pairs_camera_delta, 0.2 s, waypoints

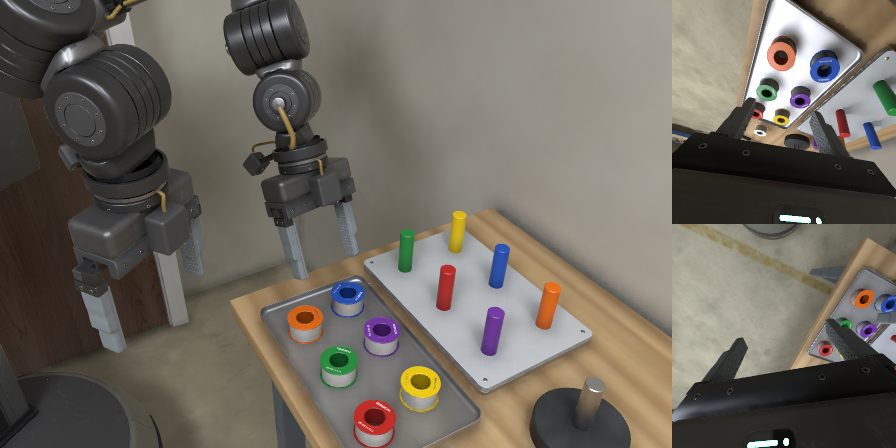R -177 73 604, 0 82 58, 44 -52 73, 110. L -14 44 804, 21 94 27, 75 -33 57, 77. Camera 1366, 0 -82 -58

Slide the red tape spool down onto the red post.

R: position x=+0 y=+0 z=+0 | L: position x=+34 y=+89 z=-55 rotation rx=-8.3 ry=+13.2 rz=-0.3 grip=-13
